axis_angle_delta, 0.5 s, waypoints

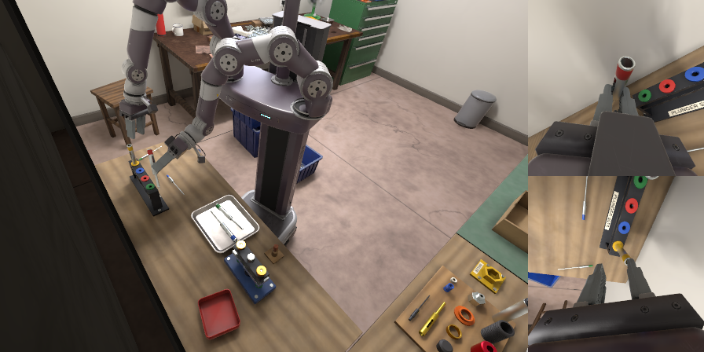R 450 -296 998, 21 -4 -98, 96 21 20, 36. L 498 -134 955, 93 -10 -36, -35 -59 -73, 16. Base. Camera 884 521 1625, -62 -36 -70, -57 81 9

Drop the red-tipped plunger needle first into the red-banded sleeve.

right position: -1.5 -4.8 -4.0; rotation: -0.36 -0.08 0.93 31.0
left position: -1.5 -1.0 0.0; rotation: -0.86 0.51 -0.02 15.6; gripper: 0.0
base: 0.0 -0.1 0.0
